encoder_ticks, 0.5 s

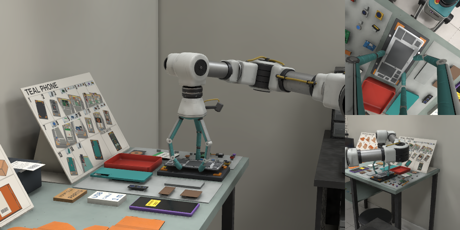R joints 106 41 -83 98 -87 99 148, 559 -122 29, -1 0 -100, 1 100 0, 79, tips 0 -62 199, 31 22 199, -30 22 198. Torso joints 186. Base. Camera 153 1343 476, 30 -93 -19, -95 -30 0
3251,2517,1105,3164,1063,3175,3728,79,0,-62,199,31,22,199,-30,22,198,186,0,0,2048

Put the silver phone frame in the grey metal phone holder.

3246,2517,1102,3165,1060,3171,3727,64,0,-39,199,27,14,198,-26,13,197,186,0,0,2048
